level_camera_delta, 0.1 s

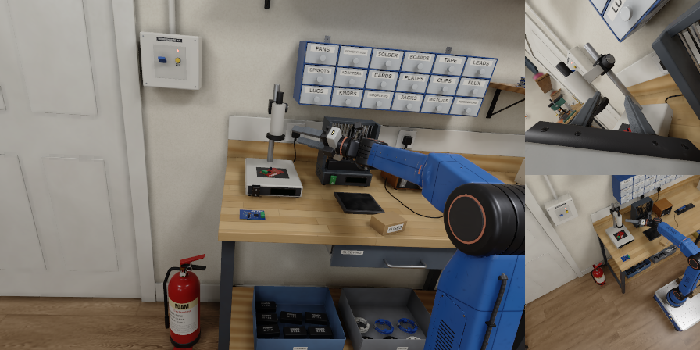R 158 307 1094, -78 2 62, 43 75 51, 57. Camera 508, 3 40 92, 100 -8 0

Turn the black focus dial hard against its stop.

R490470538502503535500
